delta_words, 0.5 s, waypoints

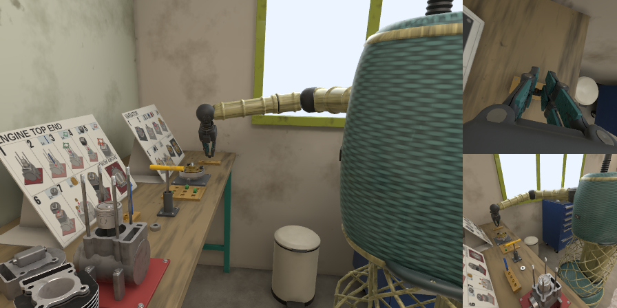R -100 356 1468, 5 87 49, 99 0 -11, 16. Base. Camera 422, 0 24 97, 100 -2 0

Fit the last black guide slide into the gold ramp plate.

R left 15 up 35 near 38 ccw 21 close 7 B500500500
